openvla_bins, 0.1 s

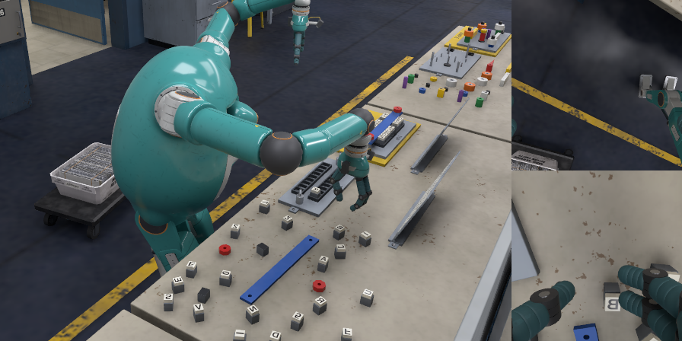R 251 81 1590, -5 86 50, 73 37 -57, 35, tips 0 -26 146, 12 25 147, -12 25 147. L 152 -425 2129, -4 86 51, -11 50 -86, 126, tips 0 75 145, 12 -74 147, -12 -74 147. Base. Camera 954, 4 -86 -51

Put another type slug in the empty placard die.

137 139 116 127 135 132 70 128 128 128 128 128 128 128 128 128 128 128 128 128 128 128 255 128 128 128 128 128 128 128 128 128 128 128 128
